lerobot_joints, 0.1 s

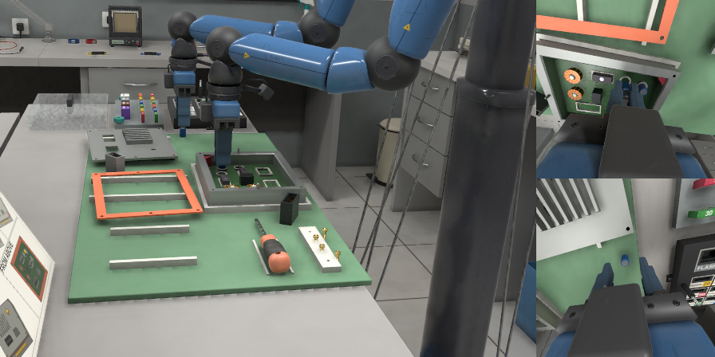R joints 20 14 81 0 -94 -20, 496 -363 917, 0 0 -100, 1 -100 0, 48. L joints -33 13 83 0 -96 33, 446 -24 925, 0 0 -100, 0 -100 0, 14. Torso joints 832. Base. Camera 637 1238 1342, -21 -92 -34, -98 20 5
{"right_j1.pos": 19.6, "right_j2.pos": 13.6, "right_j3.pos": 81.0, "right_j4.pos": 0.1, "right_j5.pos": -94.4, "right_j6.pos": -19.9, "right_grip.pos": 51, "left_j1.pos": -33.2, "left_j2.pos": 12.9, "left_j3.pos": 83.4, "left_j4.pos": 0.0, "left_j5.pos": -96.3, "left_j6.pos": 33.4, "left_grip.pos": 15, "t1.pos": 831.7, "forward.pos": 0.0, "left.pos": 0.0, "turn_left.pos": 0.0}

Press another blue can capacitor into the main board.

{"right_j1.pos": 19.6, "right_j2.pos": 13.6, "right_j3.pos": 81.0, "right_j4.pos": 0.1, "right_j5.pos": -94.4, "right_j6.pos": -19.9, "right_grip.pos": 51, "left_j1.pos": -33.1, "left_j2.pos": 13.0, "left_j3.pos": 82.9, "left_j4.pos": 0.0, "left_j5.pos": -95.9, "left_j6.pos": 33.3, "left_grip.pos": 0, "t1.pos": 831.6, "forward.pos": 0.0, "left.pos": 0.0, "turn_left.pos": 0.0}
